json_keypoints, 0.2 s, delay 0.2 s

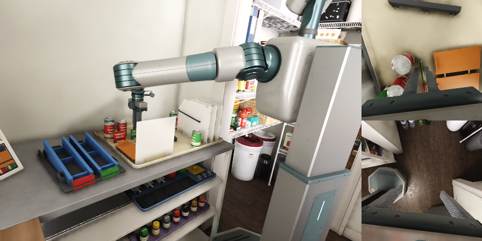R 278 -497 143, 0 0 -100, 0 -100 0, 128. L 558 521 63, 0 0 -100, -95 -32 0, 22. Base. Camera -527 752 467, 87 -40 -29, -39 -92 10
{"right": {"points": [278.2, -497.6, 262.9, 277.9, -423.4, 143.0, 277.9, -571.4, 142.8]}, "left": {"points": [557.9, 521.3, 183.4, 537.5, 514.6, 63.4, 577.7, 528.2, 63.3]}, "base": [0.0, 0.0, 0.000]}

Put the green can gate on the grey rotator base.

{"right": {"points": [278.2, -497.6, 262.9, 278.0, -423.5, 143.0, 278.0, -571.5, 142.8]}, "left": {"points": [557.6, 521.6, 173.4, 537.4, 514.9, 53.5, 577.7, 528.4, 53.4]}, "base": [0.0, -0.1, 0.000]}
